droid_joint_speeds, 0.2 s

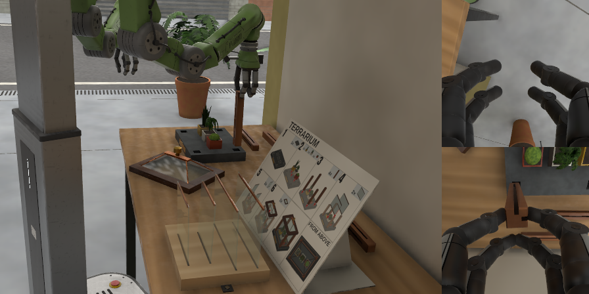R joints -11 4 49 65 107 163 46, 528 -113 240, 0 0 -100, 32 95 0, 17, tips 18 -15 146, 18 18 146, -18 5 145, -18 -4 145. L joints 46 -2 45 71 115 154 -18, 381 506 203, 0 0 -100, -5 100 0, 33, tips 18 25 146, 18 -24 147, -18 -24 147, -18 25 147. Torso joints 838. Base. Camera -525 -1392 672, 56 75 -36, 81 -58 6

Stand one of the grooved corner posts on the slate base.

[-0.01, 0.06, -0.13, 0.05, 0.05, -0.05, 0.08, 0.99, 0.000, 0.000, 0.000, 0.000, 0.000, 0.000, 0.000, 0.000, 0.000, 0.000, 0.000, 0.000, 0.00, 0.00, 0.00, 0.00, 0.00, 0.00, 0.00, 0.73, 0.000, 0.000, 0.000, 0.000, 0.000, 0.000, 0.000, 0.000, 0.000, 0.000, 0.000, 0.000, 0.000, 0.000, 0.000, 0.00]
